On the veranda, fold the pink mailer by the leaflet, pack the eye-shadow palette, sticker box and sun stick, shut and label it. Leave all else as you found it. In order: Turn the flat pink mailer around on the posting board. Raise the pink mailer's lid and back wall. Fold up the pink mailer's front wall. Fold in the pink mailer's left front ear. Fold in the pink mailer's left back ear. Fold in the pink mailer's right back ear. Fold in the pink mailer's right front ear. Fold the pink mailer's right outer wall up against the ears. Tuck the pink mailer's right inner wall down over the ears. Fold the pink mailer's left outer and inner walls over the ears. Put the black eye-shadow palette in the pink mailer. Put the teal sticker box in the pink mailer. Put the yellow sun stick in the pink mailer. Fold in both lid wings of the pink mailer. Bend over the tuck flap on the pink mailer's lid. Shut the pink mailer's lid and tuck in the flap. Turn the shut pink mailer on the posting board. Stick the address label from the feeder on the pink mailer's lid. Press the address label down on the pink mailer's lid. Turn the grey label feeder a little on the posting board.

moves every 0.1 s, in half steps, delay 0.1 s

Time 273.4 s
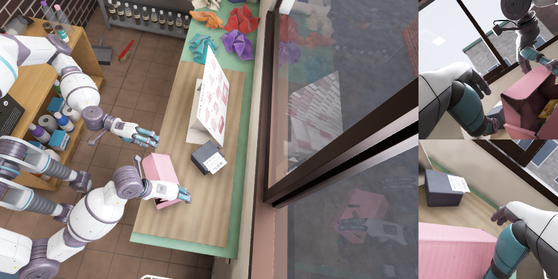C564 R484748305499600504600501494119t522473644i530639648m506640649e378750242 L459740357578562488440578516058t521481653i530403654m506402654e331733459

R487480502535482504500t500501500m500499500 L461514460505474473500
R484480504535482504500t500504502i500499501m500498501 L465520442503476472500e438578377
R480482507533480503500t500504502 L469528423501480470500e465570379
R479486508533480503500t500503502m500499501 L480532409500484472500e493562387
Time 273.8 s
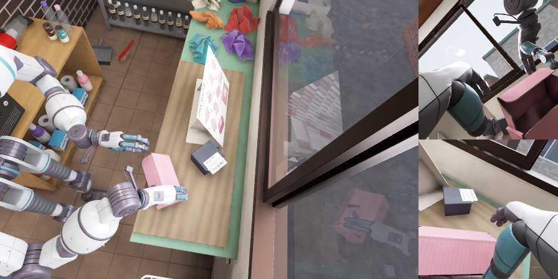C564 R481744306495596528600503508119t521476646i530638649m506638650e373752239 L451743348589546503454588509058t521481653i530403654m506402654e317748436

R478484510536482503500t500500499m500499500 L494528401496488475500
R478492510535482504500t500505502i500495502m500497501 L508526407495496481500
R476500509535482504500t500501501i500500501m500501500 L518522422494502487500
R479502508535480504500t500502501i500498500m500499500 L529506447491508492500
